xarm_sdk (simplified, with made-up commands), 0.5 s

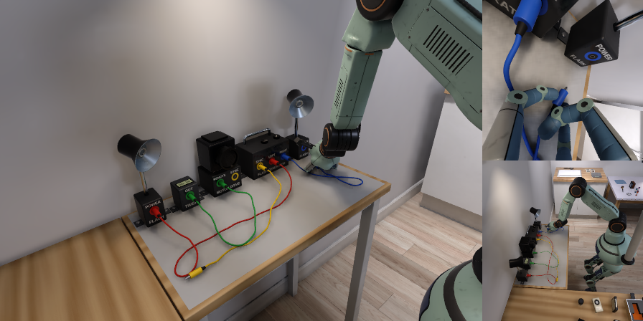R 537 -221 16, 60 -41 -69, -19 -91 37, 23, tips 0 -16 140, -18 -11 96, -16 14 145. Base. Camera -32 488 494, 73 -51 -46, -60 -80 -6
arm.set_servo_cartesian([537.1, -221.3, 16.4, 151.6, -38.5, 7.0])
arm.set_gripper_position(136)
arm.move_thumb(0.0, -15.8, 140.0)
arm.move_index(-17.8, -10.8, 95.9)
arm.move_middle(-16.4, 13.8, 145.0)
base.move(0.0, 0.0, 0.0)

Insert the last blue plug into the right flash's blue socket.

arm.set_servo_cartesian([538.0, -222.0, 13.0, 151.9, -38.6, 7.0])
arm.set_gripper_position(85)
arm.move_thumb(0.0, -15.7, 140.0)
arm.move_index(-17.9, -10.9, 95.6)
arm.move_middle(-7.8, -2.7, 142.2)
base.move(0.1, 0.0, 0.0)
